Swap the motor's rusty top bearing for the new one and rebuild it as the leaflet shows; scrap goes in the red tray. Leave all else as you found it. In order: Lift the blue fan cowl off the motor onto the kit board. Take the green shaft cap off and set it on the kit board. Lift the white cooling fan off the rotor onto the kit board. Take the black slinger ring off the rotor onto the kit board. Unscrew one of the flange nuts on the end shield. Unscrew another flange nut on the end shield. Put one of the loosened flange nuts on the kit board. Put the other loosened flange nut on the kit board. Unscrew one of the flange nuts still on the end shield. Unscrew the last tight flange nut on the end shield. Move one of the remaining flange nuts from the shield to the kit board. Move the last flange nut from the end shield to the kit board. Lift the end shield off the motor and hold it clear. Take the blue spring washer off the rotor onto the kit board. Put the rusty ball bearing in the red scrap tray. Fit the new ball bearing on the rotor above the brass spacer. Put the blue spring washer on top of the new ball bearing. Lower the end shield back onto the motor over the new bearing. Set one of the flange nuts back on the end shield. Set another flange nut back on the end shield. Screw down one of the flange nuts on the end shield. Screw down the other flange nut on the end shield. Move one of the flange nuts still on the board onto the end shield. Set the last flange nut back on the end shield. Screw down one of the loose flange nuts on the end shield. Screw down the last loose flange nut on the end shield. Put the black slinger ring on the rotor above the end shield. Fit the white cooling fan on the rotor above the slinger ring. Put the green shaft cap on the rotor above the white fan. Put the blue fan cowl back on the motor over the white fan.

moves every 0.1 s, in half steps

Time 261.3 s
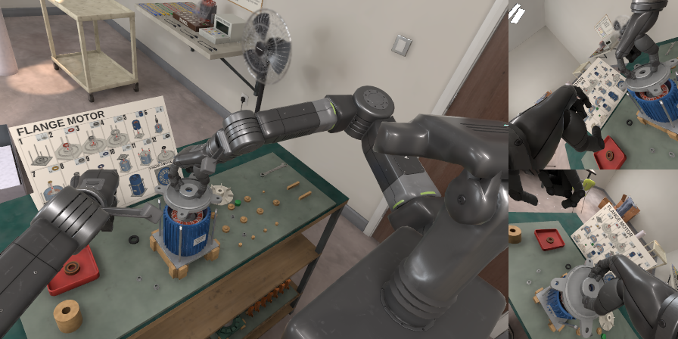C538 R485640398500600500409500541037t516521624i523572625m506573626r490543556l478542551e580585420 L451630369494594534517534407025t516481607i516426608m506456574r490460566l478461560e440594253

R504508500
R502508500t500520495m501490497
R504508500
R504508498
R504508498
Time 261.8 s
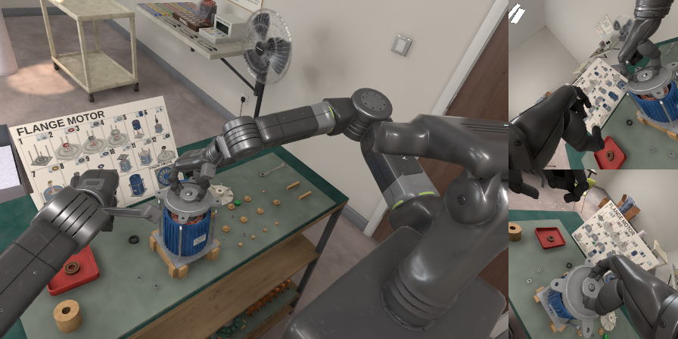C538 R485643398500600500409500541037t515521624i523572625m507574626r490543556l478542551e580587420 L451630369494594534517534407025t516481607i516426608m506456574r490460566l478461560e440594253

R502508498
R502508500
R504508500
R504508500e500500500
R504508500e500498500
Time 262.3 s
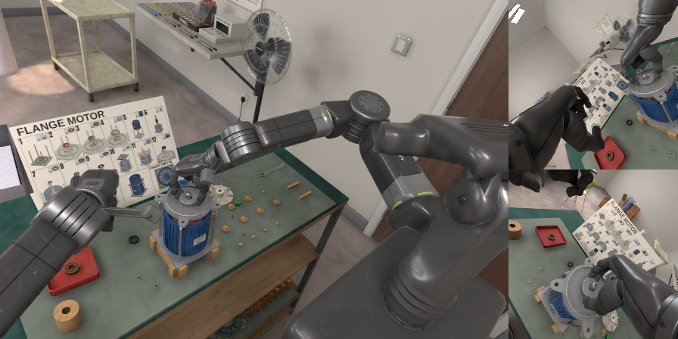C538 R485646398500600500409500541037t515521624i523572625m507574626r490543556l478542551e580588421 L451630369494594534517534407025t516481607i516426608m506456574r490460566l478461560e440594253

R502506500
R502504498
hold
hold
R502496500t502520495
hold
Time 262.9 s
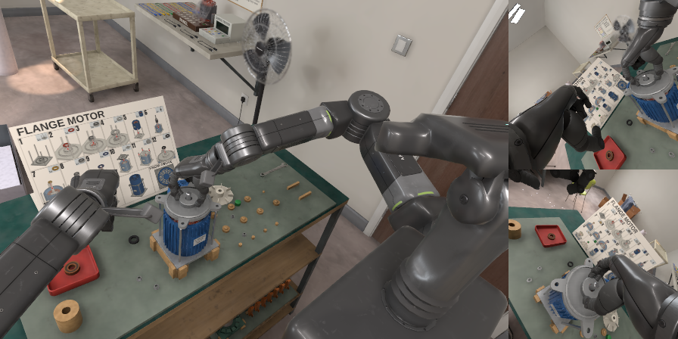C538 R485647398500600500409500541037t515521624i523572625m507574626r490543556l478542551e579588421 L451630369494594534517534407025t516481607i516426608m506456574r490460566l478461560e440594253

hold
hold
hold
hold
R506488498500500502500
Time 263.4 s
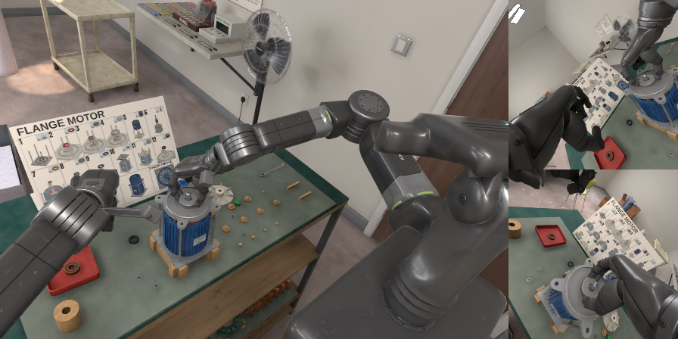C538 R485647398500600500409500541037t516521624i523572625m507574626r490543556l478542551e579588421 L451630369494594534517534407025t516481607i516426608m506456574r490460566l478461560e440594253

R506482498
hold
R504490500
hold
hold
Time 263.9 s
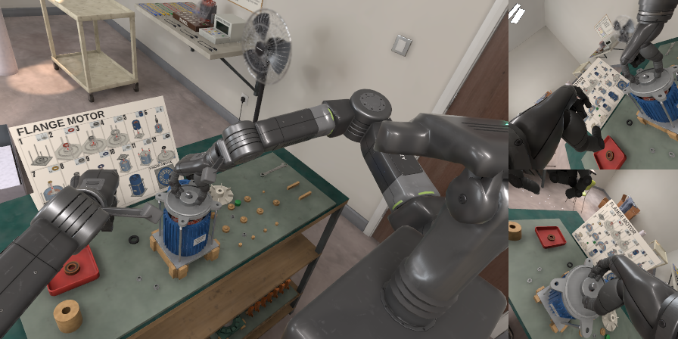C538 R485645398500600500409500541037t516521624i523572625m507574626r490543556l478542551e580587421 L451630368494594534517534407025t516481607i516426608m506456574r490460566l478461560e440594253

hold
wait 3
R504498502
hold
hold
hold
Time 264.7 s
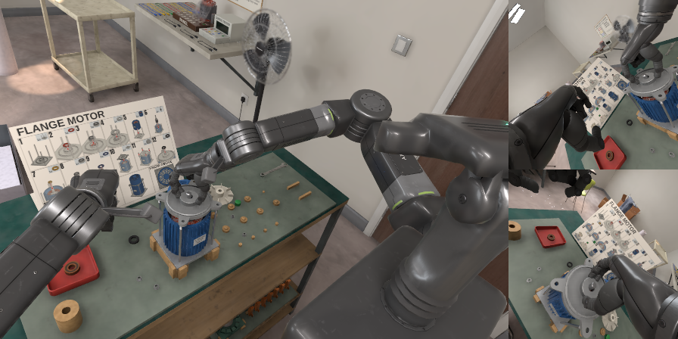C538 R485645398500600500409500541037t516521624i523572625m507574626r490543556l478542551e580588421 L451630369494594534517534407025t516481607i516426608m506456574r490460566l478461560e440594253

R502496498
Rt502520495m499489497
R502498498502502500500
R502502500
R502506500
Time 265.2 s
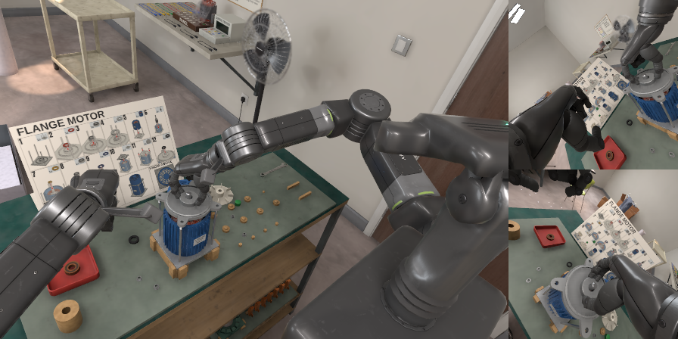C538 R485646398500600501409500541037t516521624i523572625m506573626r490543556l478542551e580588420 L451630368494594534517534407025t516481607i516426608m506456574r490460566l478461560e440594253

R502508500
R502506498
R504502498
hold
hold
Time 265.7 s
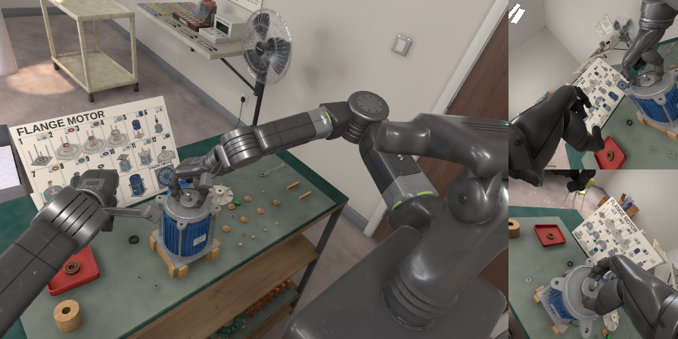C538 R485648398500600501409500541037t516521624i523572625m506573626r490543556l478542551e579589421 L451630369494594534517534407025t516481607i516426608m506456574r490460566l478461560e440594253

hold
R502502500
R502508500
R502512500
R504510500
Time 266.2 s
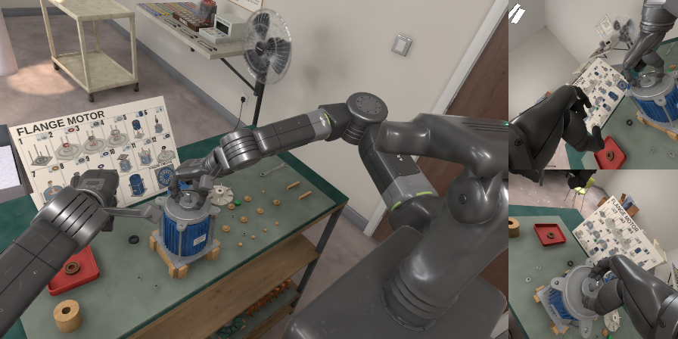C538 R485650398500600501409500541037t516521624i523572625m506573626r490543556l478542551e579590421 L451630369494594534517534407025t516481607i516426608m506456574r490460566l478461560e440594253

R504506500
R504504500
R504502500
R504504500
R504504500
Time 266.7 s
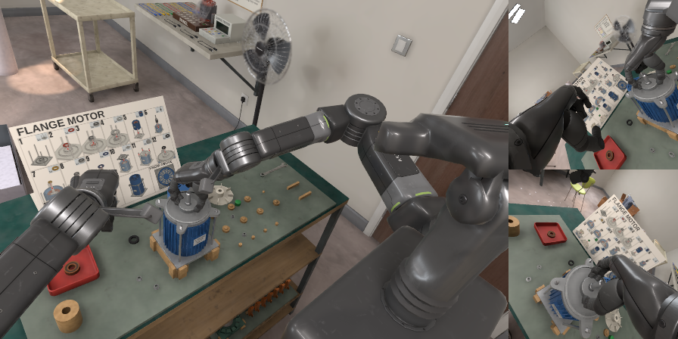C538 R485652398500600501409499541037t516521624i523572625m506573626r490543556l478542551e579591421 L451630368494594534517534407025t516481607i516426608m506456574r490460566l478461560e440594253

R504506500
hold
hold
hold
R502496500500500500500t500520495m500490497
hold
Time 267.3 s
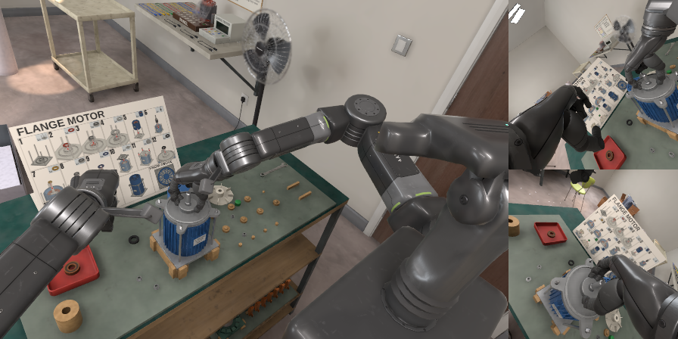C538 R485652398500600501409499541037t516521624i523572625m506573626r490543556l478542551e579591421 L451630368494594534517534407025t516481607i516426608m506456574r490460566l478461560e440594253

hold
R504498500
R504496500
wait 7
R504498500t499516497i500492499m500492498
R504502500t499506499i500497499m500497499
R504504500t500499500i500501500m500501500
Rt500499500
R504504500t500498500i499502500m500502500
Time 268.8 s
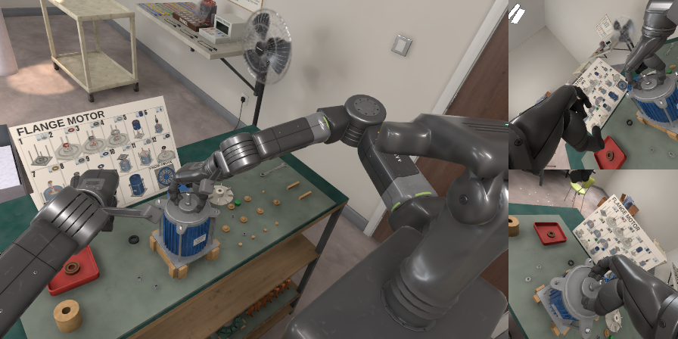C538 R485652398499600501409499541040t517519624i524574625m506575626r490543556l478542551e579591421 L451630368494594534517534407025t516481607i516426608m506456574r490460566l478461560e440594253

Rt500498500i500502500m500502500
Rt500495500i500505500m500505500r500500501l500500501
Rt499493500i500505500m500506500r500498504l501498503
Rt498492500m500506500r500499504l501497504
Rt498493500i500502500r500498506l500499503
Rt498495500m500503500l500499502
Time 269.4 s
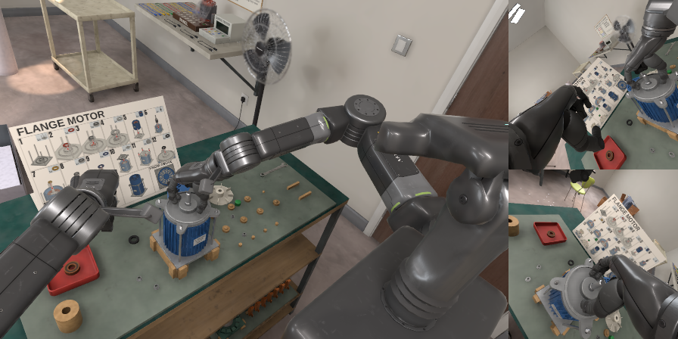C538 R485652398499600501409499542053t516513624i523580625m506581625r490541560l478540555e579591421 L451630368494594534517534407025t516481607i516426608m506456574r490460566l478461560e440594253

R504502498r500500504l500500502
R504498498m500501500r500500502
R504482498t499499500r500500502l501500502
R504462498t500504500i500499500m500499500r500500502l501499503
R504438500t501510500i500496500m500496500r501500500l501500501
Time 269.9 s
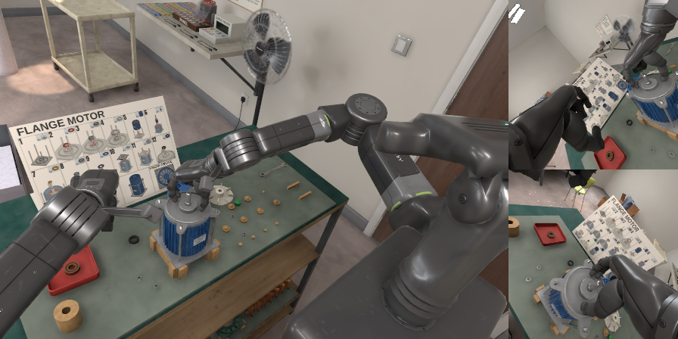C538 R485649398500600501409499541056t514511624i523580625m506583625r490540565l479539558e579590421 L450630369494594534517534407025t516481607i516426608m506456574r490460566l478461560e440594253

R504424498t501502500i500501500m500498500r500500501l500500502
R504428498e505464490
R502444498t500497500e505470492
R502468500i500501500
hold
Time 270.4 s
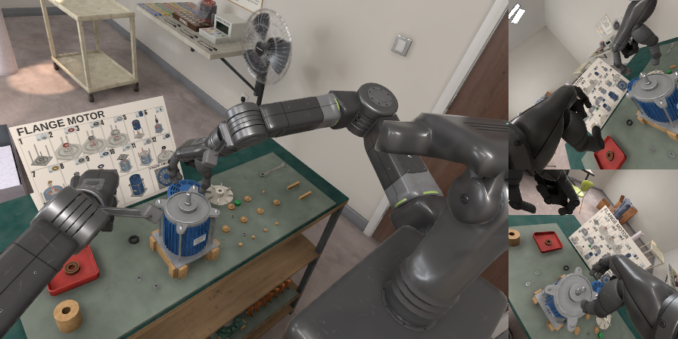C538 R485634398500600501409499541052t515513624i524581625m506580625r490540566l478539560e581583419 L451630368494594534517534407025t516481607i516426608m506456574r490460566l478461560e440594253

hold
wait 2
Rt500499500i500501500m500499500
Rt500495501i499507501m499491497
Rt500486501i496512501m499474482
Rt500481500i495520499m499467463
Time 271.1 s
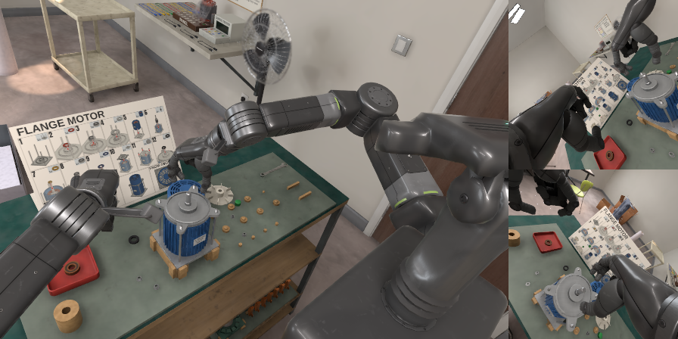C538 R485634398500600501409499541055t515508625i522587626m506569620r490540566l478539560e581583419 L451630368494594534517534407025t516481607i516426608m506456574r490460566l478461560e440594253

Rt500481498i494517498m500474458
Rt500487498i495511498m501489469
Ri497505498m501497485
Rm501499494
Rm500500497
